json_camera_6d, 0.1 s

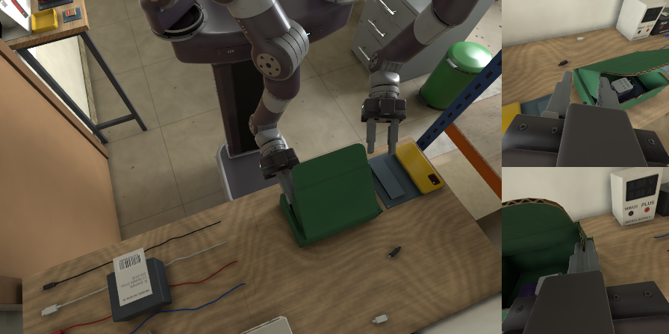R 105 78 732, 32 89 -33, -95 31 -9, 2. L 324 -44 721, -9 99 -10, -98 -7 18, 38. Base. Camera 1629, -3 -44 -90
{"right": {"position": [0.105, 0.078, 0.732], "rotation": [-0.025, -0.340, -0.940, -0.947, 0.310, -0.087], "gripper": 0.002}, "left": {"position": [0.324, -0.044, 0.721], "rotation": [-0.175, -0.110, -0.978, -0.981, -0.067, 0.183], "gripper": 0.038}, "base": [0.000, 0.000, 0.000]}

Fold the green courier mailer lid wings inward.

{"right": {"position": [0.105, 0.079, 0.733], "rotation": [-0.026, -0.341, -0.940, -0.948, 0.308, -0.085], "gripper": 0.000}, "left": {"position": [0.332, -0.033, 0.711], "rotation": [-0.140, -0.023, -0.990, -0.972, -0.189, 0.142], "gripper": 0.038}, "base": [0.000, 0.000, 0.000]}
